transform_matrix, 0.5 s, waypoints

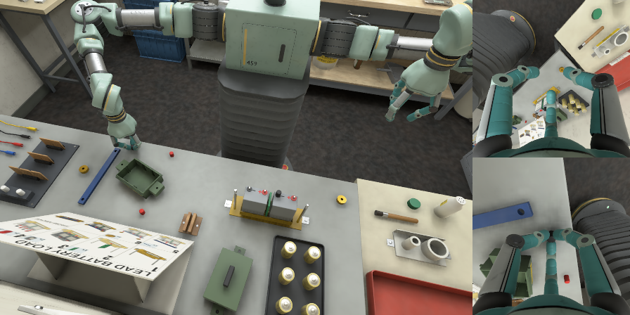R 374 -431 21, 0 0 -100, -70 71 0, 9, tips 0 -12 146, 11 6 146, -12 7 146. L 286 387 300, 0 0 -100, 26 96 0, 46, tips 0 31 146, 26 -15 146, -27 -16 146. Base. Camera 859 58 776, -56 -11 -82, -22 98 2
right matrix: -0.711 -0.703 0.001 0.374 -0.703 0.711 -0.001 -0.431 0.000 -0.002 -1.000 0.021; gripper: 0.009; thumb: 0.000 -0.012 0.146; index: 0.011 0.006 0.146; middle: -0.012 0.007 0.146
left matrix: -0.965 0.263 0.000 0.286 0.263 0.965 -0.004 0.387 -0.001 -0.004 -1.000 0.300; gripper: 0.046; thumb: 0.000 0.031 0.146; index: 0.026 -0.015 0.146; middle: -0.027 -0.016 0.146
base: 0.000 0.000 0.000

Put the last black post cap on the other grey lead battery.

right matrix: -0.671 -0.742 -0.001 0.382 -0.742 0.671 -0.001 -0.407 0.001 0.000 -1.000 0.053; gripper: 0.000; thumb: 0.000 -0.001 0.140; index: -0.004 -0.003 0.136; middle: 0.004 -0.002 0.136
